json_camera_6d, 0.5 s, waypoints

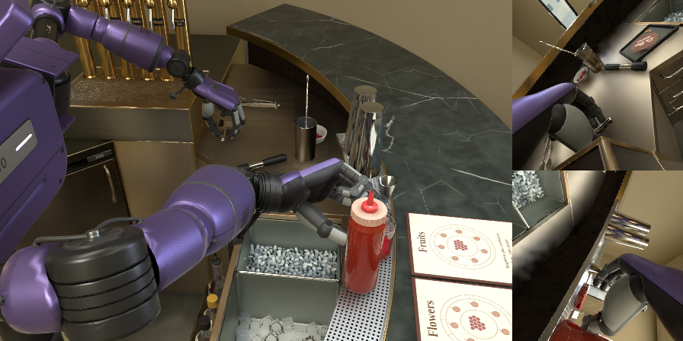R 261 132 1107, 84 52 -16, 46 -54 71, 87, tips 26 25 218, 41 139 220, 11 139 219, -17 70 115, -38 69 105. L -131 -155 1979, 3 73 68, -100 -4 8, 30, tips 26 -54 217, 42 -110 219, 11 -110 219, -17 -70 116, -37 -68 104. Camera 1926, -3 -81 -59
{"right": {"position": [0.261, 0.132, 1.107], "rotation": [-0.283, 0.665, 0.691, 0.464, -0.535, 0.705], "gripper": 0.087, "thumb": [0.026, 0.025, 0.218], "index": [0.041, 0.139, 0.220], "middle": [0.011, 0.139, 0.219], "ring": [-0.017, 0.070, 0.115], "little": [-0.038, 0.069, 0.105]}, "left": {"position": [-0.131, -0.155, 1.979], "rotation": [-0.081, 0.680, -0.729, -0.996, -0.036, 0.077], "gripper": 0.030, "thumb": [0.026, -0.054, 0.217], "index": [0.042, -0.110, 0.219], "middle": [0.011, -0.110, 0.219], "ring": [-0.017, -0.070, 0.116], "little": [-0.037, -0.068, 0.104]}}

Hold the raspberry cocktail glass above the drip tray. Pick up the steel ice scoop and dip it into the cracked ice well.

{"right": {"position": [0.261, 0.132, 1.107], "rotation": [-0.283, 0.665, 0.691, 0.465, -0.535, 0.706], "gripper": 0.078, "thumb": [0.026, 0.027, 0.218], "index": [0.041, 0.130, 0.220], "middle": [0.011, 0.130, 0.219], "ring": [-0.017, 0.070, 0.115], "little": [-0.037, 0.068, 0.105]}, "left": {"position": [-0.130, -0.156, 1.980], "rotation": [-0.080, 0.683, -0.726, -0.996, -0.035, 0.077], "gripper": 0.017, "thumb": [0.027, -0.060, 0.217], "index": [0.042, -0.103, 0.219], "middle": [0.011, -0.101, 0.219], "ring": [-0.017, -0.070, 0.116], "little": [-0.036, -0.068, 0.105]}}
